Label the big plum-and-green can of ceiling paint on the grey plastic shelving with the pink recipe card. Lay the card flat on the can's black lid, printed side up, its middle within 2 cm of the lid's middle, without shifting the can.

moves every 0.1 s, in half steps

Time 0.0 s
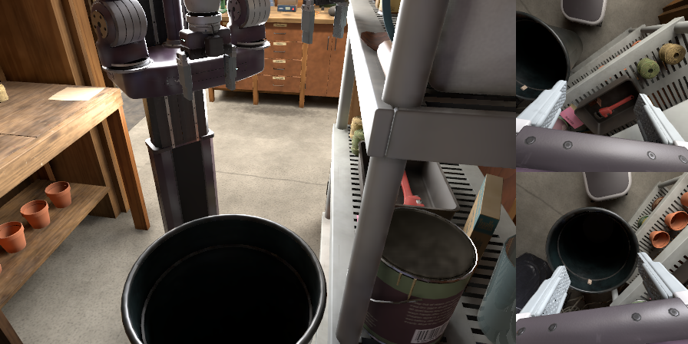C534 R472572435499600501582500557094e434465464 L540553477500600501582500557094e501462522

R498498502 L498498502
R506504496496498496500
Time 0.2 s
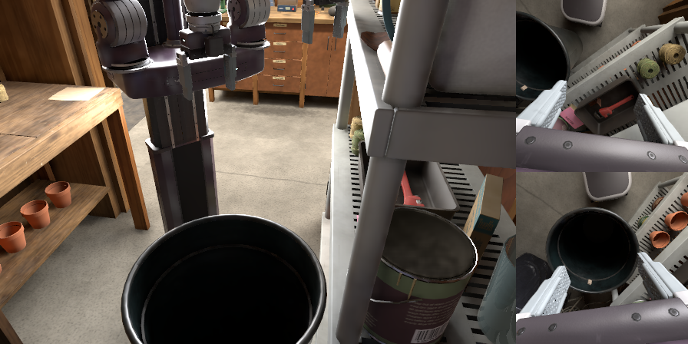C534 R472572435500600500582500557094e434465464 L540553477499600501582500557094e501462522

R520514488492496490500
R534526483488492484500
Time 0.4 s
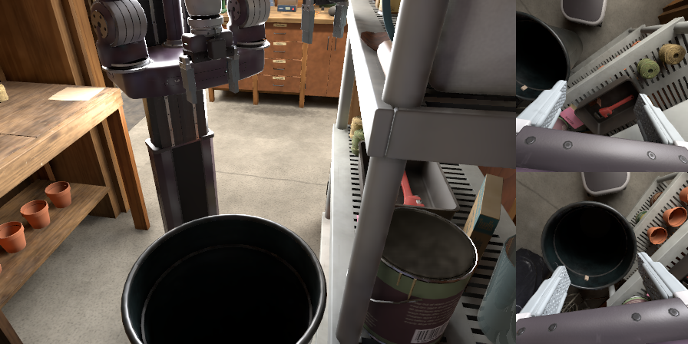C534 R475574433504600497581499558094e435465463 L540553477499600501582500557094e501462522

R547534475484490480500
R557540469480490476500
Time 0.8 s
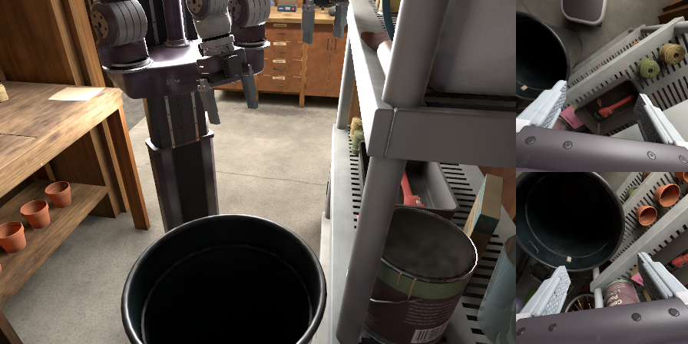C534 R488583426522596485575493566094e442469458 L540553477499600501582500557094e500462522

R567546465475488469500
R569546465475488471500
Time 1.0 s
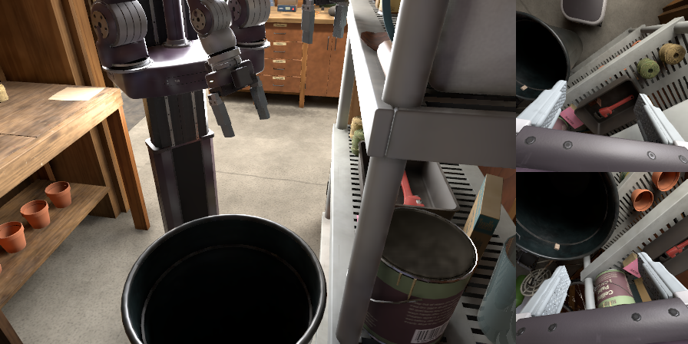C534 R495588422532592478572492569094e448473455 L540553477500600501582500557094e500462522

R571546465475488471500
R571548463475486471500
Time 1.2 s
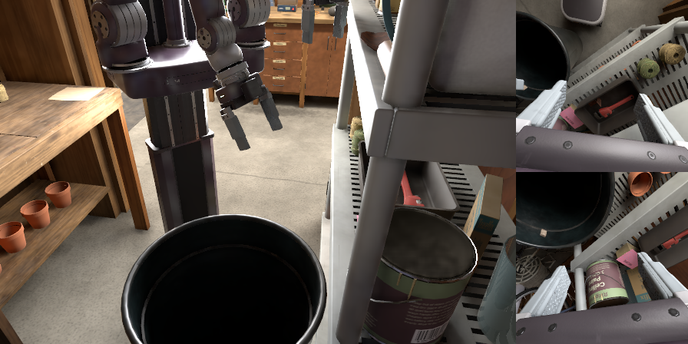C534 R503594418542586471568491573094e454479451 L540553477500600501582500557094e500462522

R571548465475484471500
R571548465475484471500
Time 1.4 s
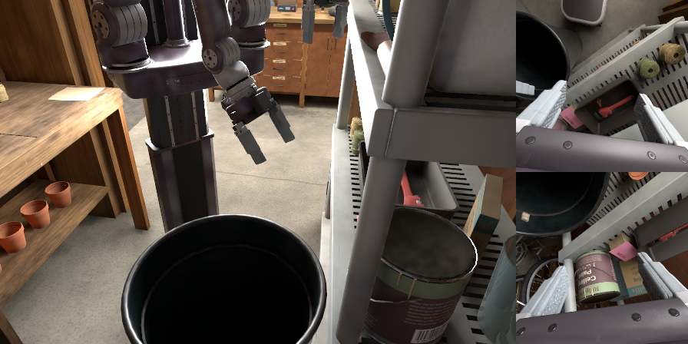C534 R511599414552579467562492578094e461486447 L540553477500600501582500557094e500462522

R571546465477482472500
R571548465477482472500
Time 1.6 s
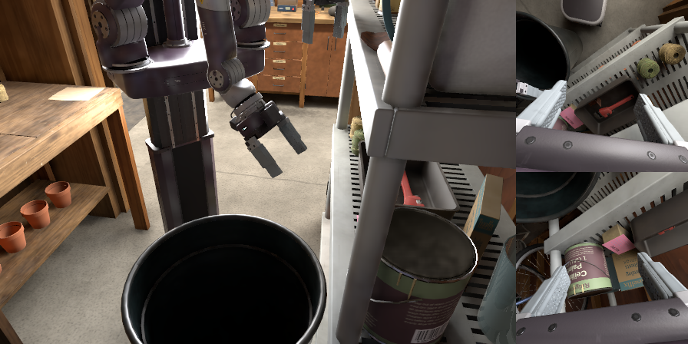C534 R519604410561571464556493582094e466494443 L540553477500600501582500557094e500462522

R573552465477482472500
R575554464477482474500
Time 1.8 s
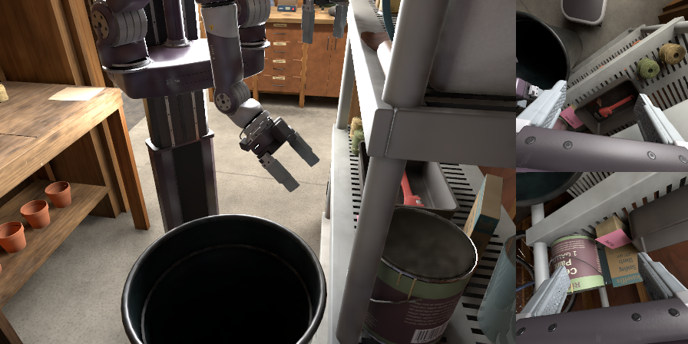C534 R527610406570562463550494586094e471505439 L540553477500600501582500557094e500462522

R577556464479482474500
R573552465480482476500
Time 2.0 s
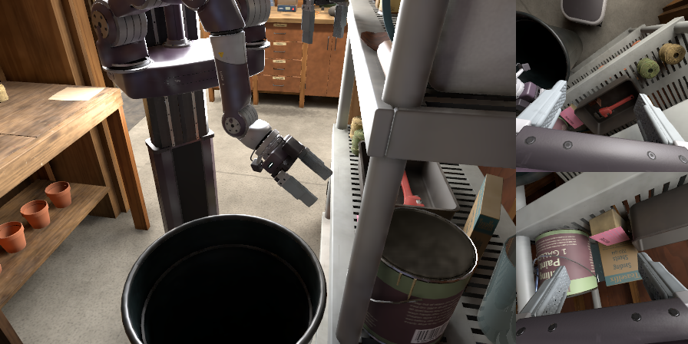C534 R536617402577552464544497590094e474517435 L540553477500600501582500557094e500462522

R563546469484484480500
R551536475488488486500
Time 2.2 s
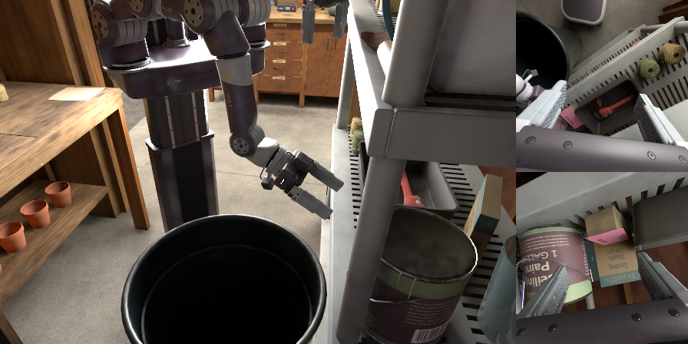C534 R542621399582545466539499592094e476527432 L540553477499600501582500557094e500462522

R534528483492492492500
R518516490
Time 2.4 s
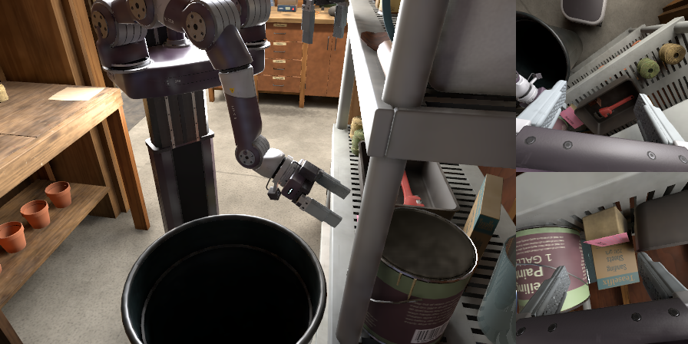C534 R546624397584543467537500593094e477534431 L540553477499600501582500557094e500462522

R506504498
R500498502500500498500
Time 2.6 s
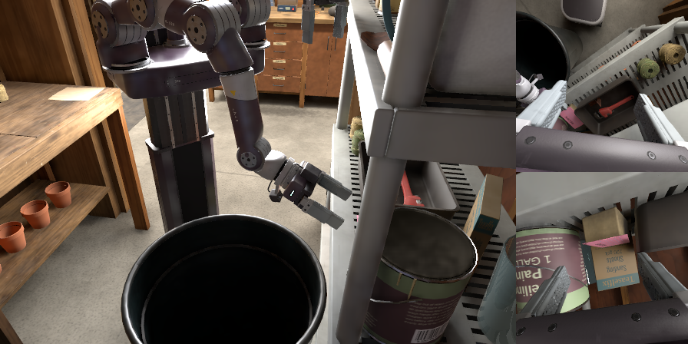C534 R546624397584543467537500593094e477535431 L540553477499600501582500557094e500462522

hold
R498498500500500500489
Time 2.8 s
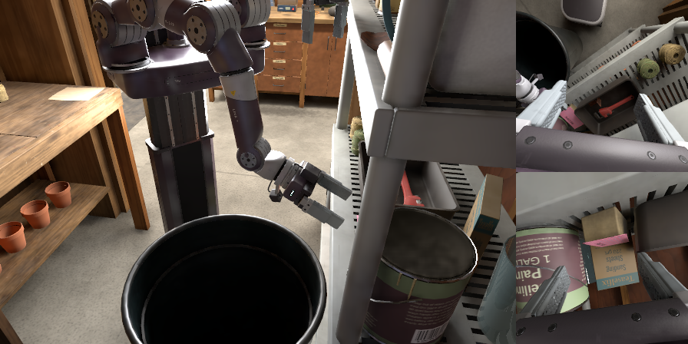C534 R546624397584542467537500593094e477536431 L540553477499600501582500557094e500462522

R504504498500496500500
R514512496500488500500
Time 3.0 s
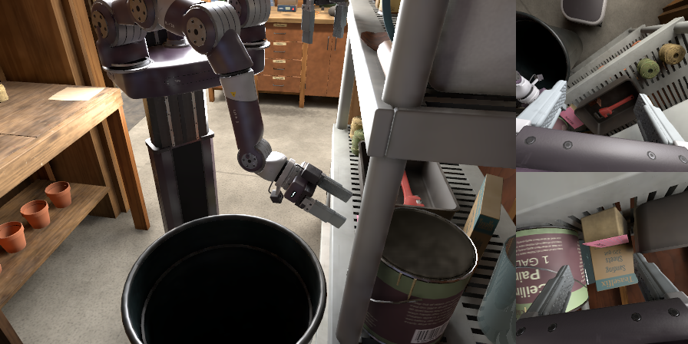C534 R547625397585542469534500594083e477536431 L540553477499600501582500557094e500462522

R524522496500480500500
R534524497500476500500
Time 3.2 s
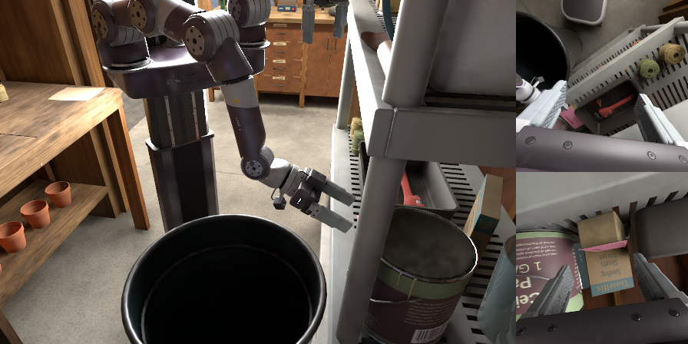C534 R551628396587542476527500596083e476540429 L540553477499600501582500557094e500462522

R534524497500480500500
R530522495498486500500
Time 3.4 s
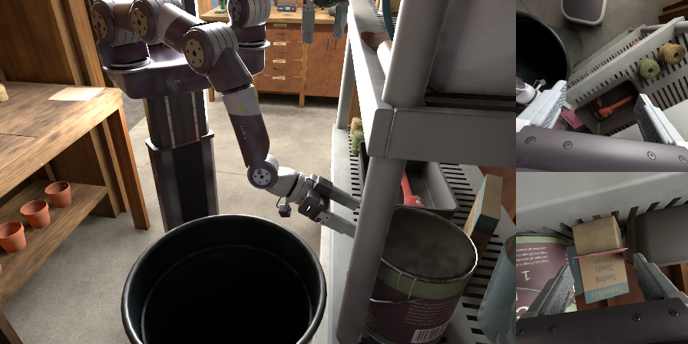C534 R555631396589542482520500598083e476545428 L540553477499600501582500557094e500462522

R524516496
R518508498500498500500
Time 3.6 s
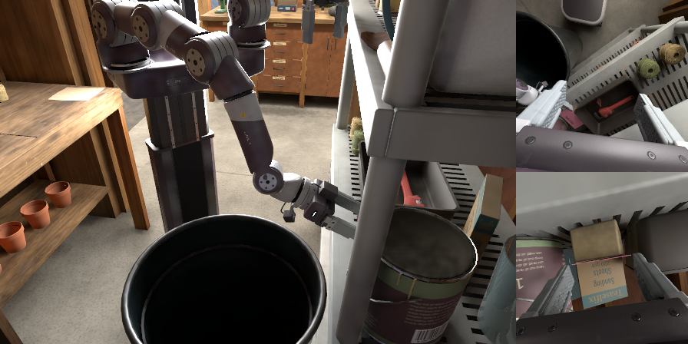C534 R557633395589542483519500598083e476550428 L540553477499600501582500557094e500462522

R510502500
R502502502
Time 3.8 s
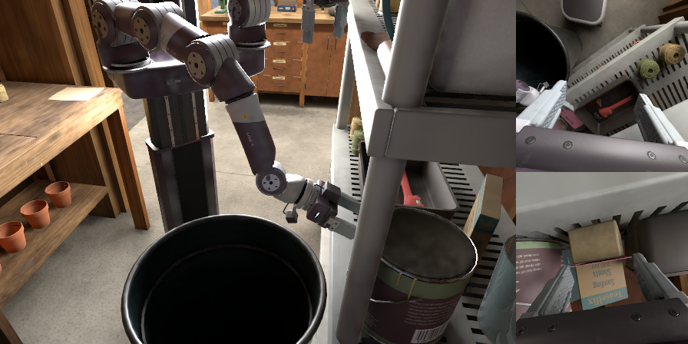C534 R558633395589542483518500598083e476551429 L540553477499600501582500557094e500462522

R500498500
hold
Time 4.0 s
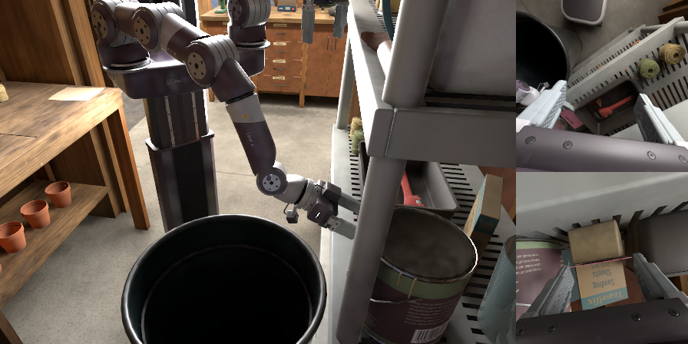C534 R559633395589542483519500598083e476552429 L540553477499600501582500557094e500462522

hold
R498498502500500500489
hold
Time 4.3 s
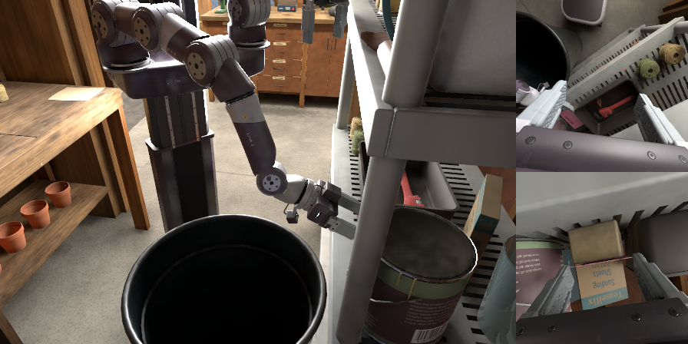C534 R559633395589542483519500598075e476552429 L540553477499600501582500557094e500462522

hold
hold
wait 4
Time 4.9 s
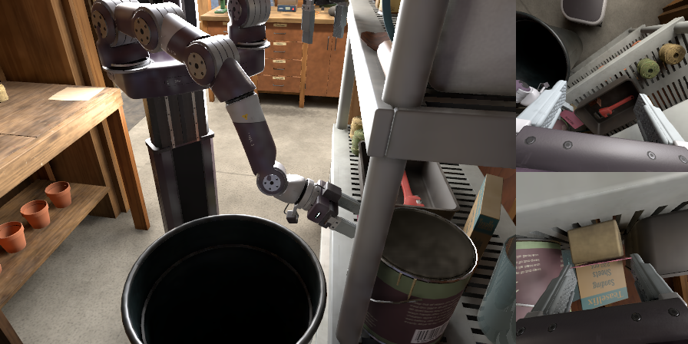C534 R559633395589542483519500598075e476552429 L540553477499600501582500557094e500462522

R496496502
R494496502
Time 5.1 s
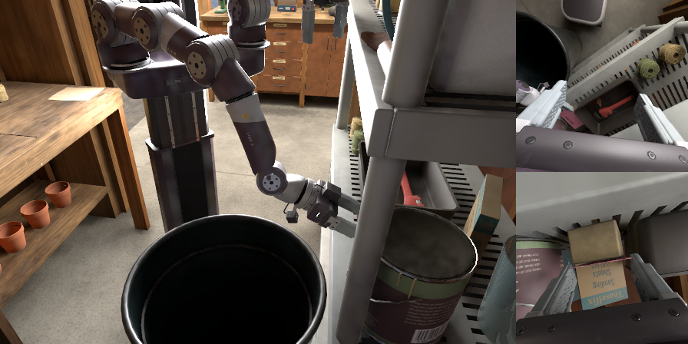C534 R559633395589542483519500598075e476551429 L540553477499600501582500557094e500462522

hold
hold
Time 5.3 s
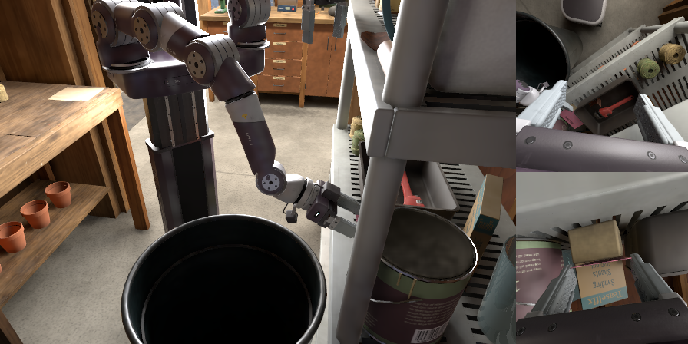C534 R558633395589542483519500598075e476551429 L540553477499600501582500557094e500462522

R498494500
R498478502
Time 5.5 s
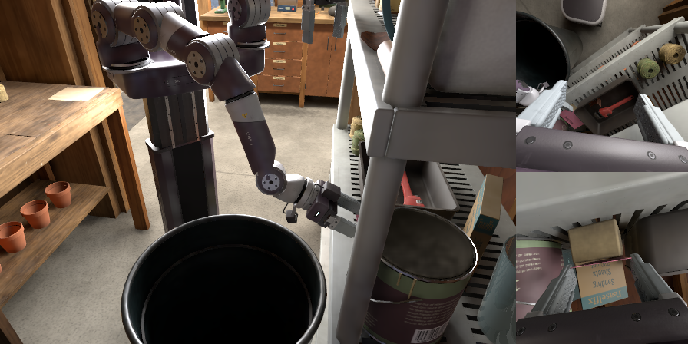C534 R558632395589542483519500598075e476551429 L540553477499600501582500557094e500462522

R498456502
R498434502
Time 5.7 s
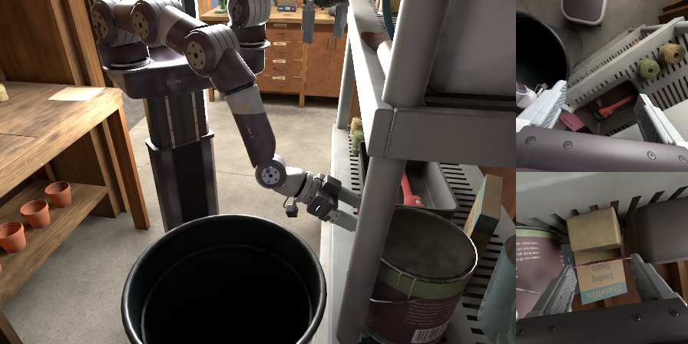C534 R558627395589542483519500598075e476547429 L540553477499600501582500557094e500462522

R498416500
R498402500
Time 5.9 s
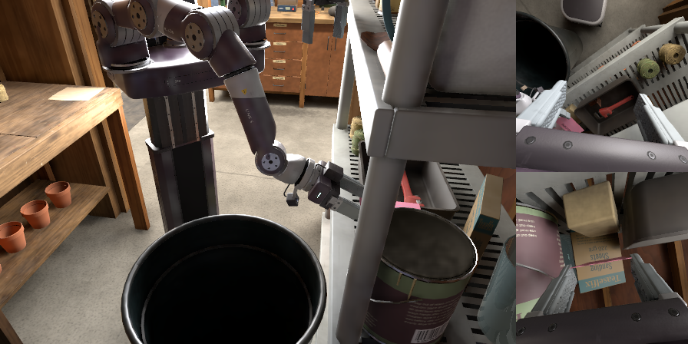C534 R558618395589542483519500598075e476538429 L540553477499600501582500557094e500462522

R498396498
R498394490500512500500
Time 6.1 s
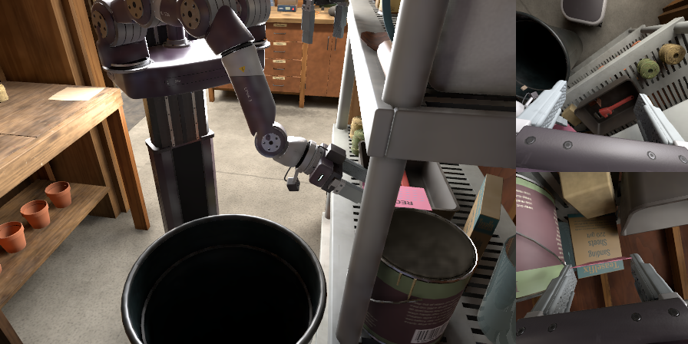C534 R558607394589542482520500598076e475528429 L540553477499600501582500557094e500462522

R496398478502526500500
R495414454502534502500
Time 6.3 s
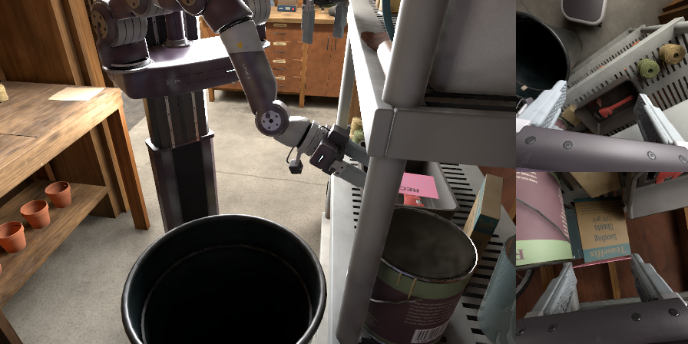C534 R558597391586543473530499595075e474519432 L540553477499600501582500557094e500462522

R493436428502536504500
R492466406502538502500
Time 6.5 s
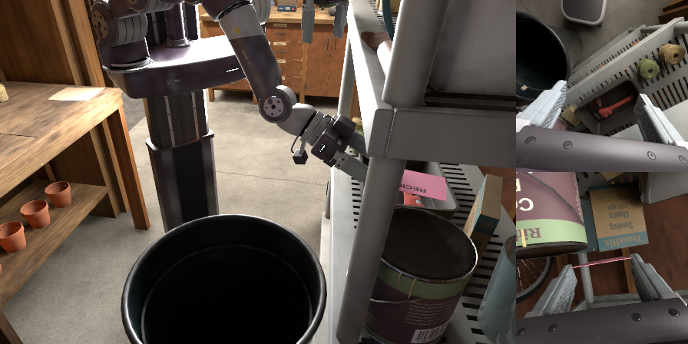C534 R557591383581544462542499591075e473514433 L540553477499600501582500557094e500462522

R490492396500538502500
R490514402500536502500
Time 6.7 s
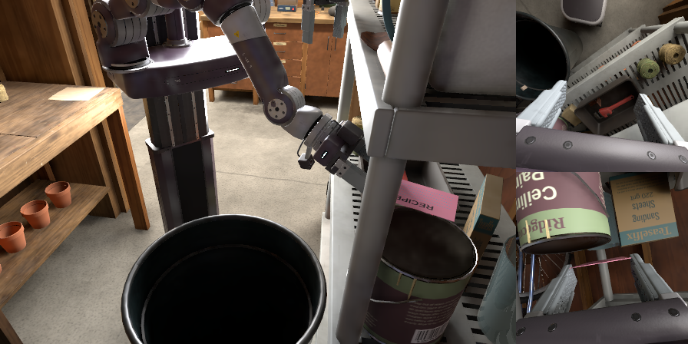C534 R557592372576545452554500584075e474517431 L540553477499600501582500557094e500462522

R490522416500532502500
R489530442500522502500
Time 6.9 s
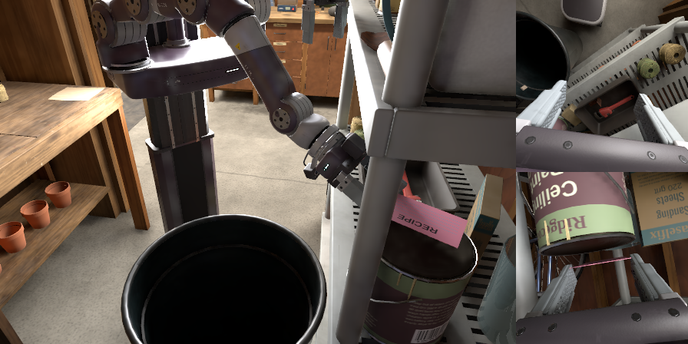C534 R556595363570546445562500578075e474522429 L540553477499600501582500557094e500462522

R493530466500512500500
R494524486
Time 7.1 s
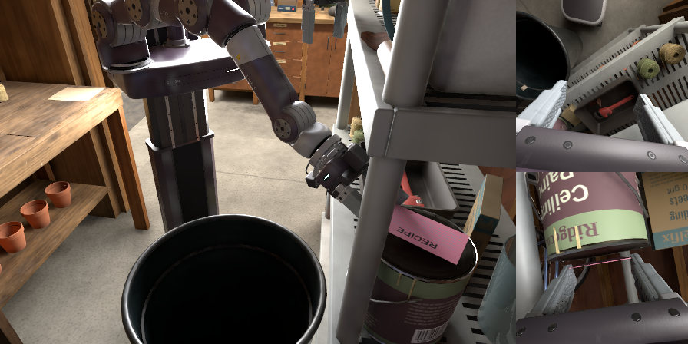C534 R556598360568546443564500576075e475527428 L540553477499600501582500557094e500462522

R496516496
hold
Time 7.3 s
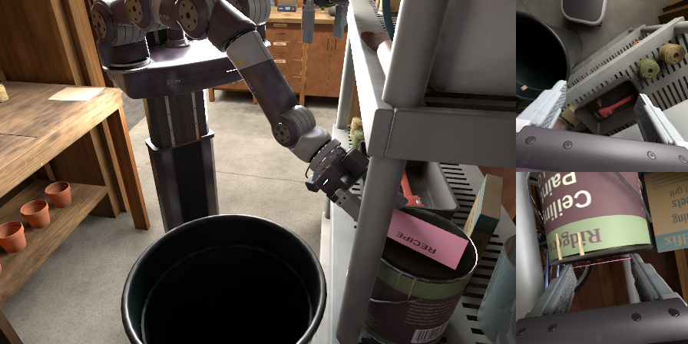C534 R556600360568545442565500576075e475529428 L540553477499600501582500557094e500462522

R498502502
hold
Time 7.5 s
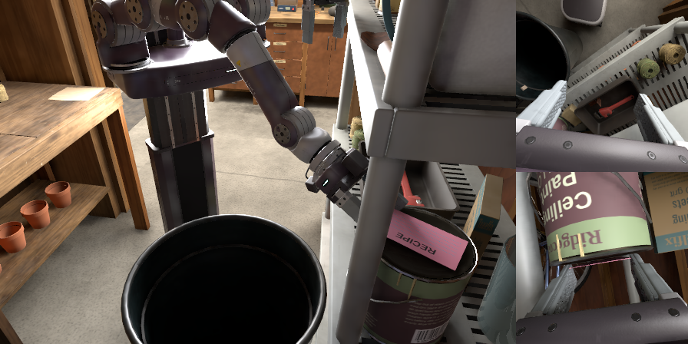C534 R556600360568546442565500576075e475529428 L540553477499600501582500557094e500462522

hold
R496500500
R494502500
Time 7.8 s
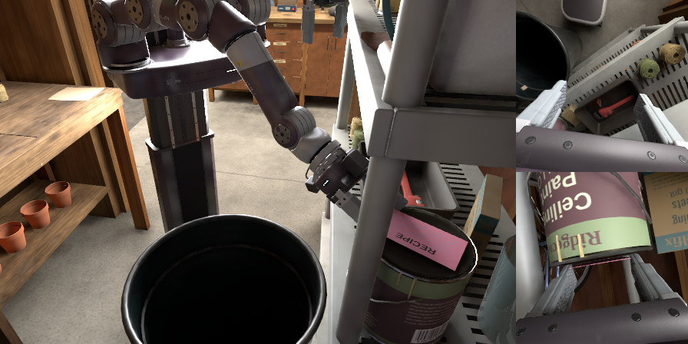C534 R556600360568546442565500576075e475529428 L540553477499600501582500557094e500462522

hold
R496500500500500500519
